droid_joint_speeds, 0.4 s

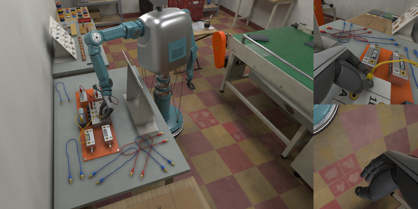R joints -13 15 -1 34 0 -21 2, -21 -416 443, -68 -22 -70, 73 -11 -67, 25, tips 15 27 124, 21 67 125, 4 67 126. L joints 16 100 -127 98 -148 32 97, -225 697 866, -15 75 -64, 95 29 12, 1, tips 12 -35 124, 17 -56 125, 7 -45 62. Torso joints 310. Base. Camera -1139 1018 1795, 57 -48 -67, -63 -78 2

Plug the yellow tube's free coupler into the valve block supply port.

[0.00, 0.00, 0.00, 0.00, 0.00, 0.00, 0.00, 0.74, 0.000, 0.000, 0.000, 0.000, 0.000, 0.000, 0.000, 0.000, 0.000, 0.00, -0.01, 0.00, 0.00, 0.00, 0.00, 0.01, 0.95, -0.006, 0.056, 0.019, -0.009, -0.052, 0.021, 0.000, 0.000, 0.000, 0.000, 0.000, 0.000, 0.000]
